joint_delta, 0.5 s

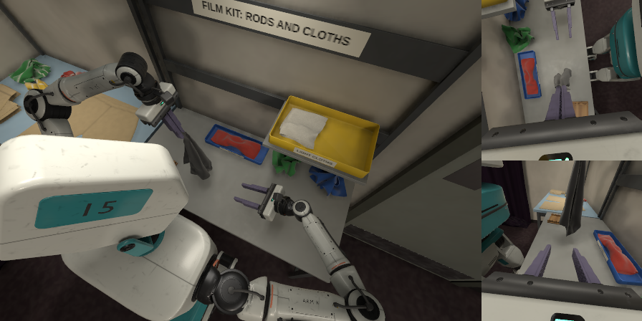R joints 85 76 -106 119 150 -41 -87, 367 -117 136, 4 91 -42, 100 -4 -1, 55. L joints 132 40 -92 99 -52 96 -26, 391 124 370, 7 -21 -98, -100 1 -7, 2. Torso joints 327. Base. Camera 77 -259 973, 44 22 -87, 43 -90 -1

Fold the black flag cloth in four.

L500500500500500500499498 B500500500
